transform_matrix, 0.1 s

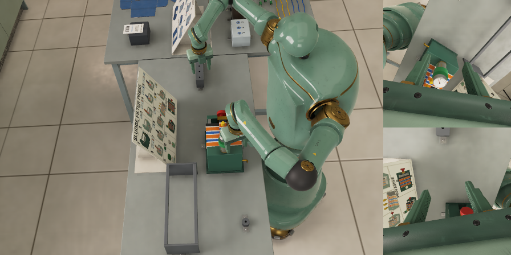R 368 -344 238, -1 0 -100, -100 0 1, 63. L 380 170 335, 1 -1 -100, 100 9 1, 58. Base. Camera 668 910 1584, -10 -57 -81, -96 27 -7
right matrix: -0.005 -1.000 -0.009 0.368 -1.000 0.005 -0.001 -0.344 0.001 0.009 -1.000 0.238; gripper: 0.063
left matrix: -0.085 0.996 0.010 0.380 0.996 0.085 -0.007 0.170 -0.008 0.009 -1.000 0.335; gripper: 0.058
base: 0.000 0.000 0.000

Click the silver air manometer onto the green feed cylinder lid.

right matrix: -0.005 -1.000 -0.009 0.368 -1.000 0.005 -0.002 -0.344 0.002 0.009 -1.000 0.238
left matrix: -0.083 0.996 0.007 0.378 0.997 0.083 0.002 0.184 0.002 0.007 -1.000 0.338
